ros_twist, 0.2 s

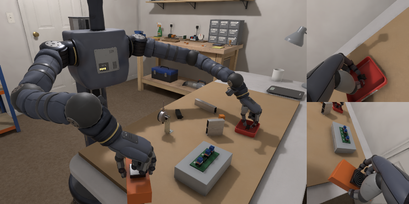R 689 -245 901, 0 1 -100, 54 84 0, 34, tips 15 14 124, 16 80 125, 6 45 62, -10 43 56, -22 41 51. L 684 419 784, -1 0 -100, -99 -13 1, 6, tips 16 -32 125, 16 -63 125, 7 -45 62, -10 -43 56, -22 -42 51. Base. Camera 1019 -478 1282, -69 60 -41, 65 76 1

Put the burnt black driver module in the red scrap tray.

right_twist: {linear: {x: 0.000, y: 0.000, z: 0.000}, angular: {x: 0.00, y: 0.00, z: 0.00}}
right_gripper: {position: 0.019}
right_thumb: {thumb_x: 0.000, thumb_y: 0.000, thumb_z: 0.000}
right_index: {index_x: 0.000, index_y: 0.000, index_z: 0.000}
right_middle: {middle_x: 0.000, middle_y: 0.000, middle_z: 0.000}
right_ring: {ring_x: 0.000, ring_y: 0.000, ring_z: 0.000}
right_little: {little_x: 0.000, little_y: 0.000, little_z: 0.000}
left_twist: {linear: {x: 0.001, y: 0.000, z: 0.149}, angular: {x: 0.00, y: 0.01, z: 0.22}}
left_gripper: {position: 0.016}
left_thumb: {thumb_x: -0.006, thumb_y: 0.030, thumb_z: 0.000}
left_index: {index_x: -0.005, index_y: -0.014, index_z: -0.001}
left_middle: {middle_x: 0.000, middle_y: 0.015, middle_z: 0.020}
left_ring: {ring_x: 0.002, ring_y: 0.017, ring_z: 0.020}
left_little: {little_x: 0.002, little_y: 0.013, little_z: 0.012}
cmd_vel: {linear: {x: 0.000, y: 0.000}, angular: {z: 0.00}}
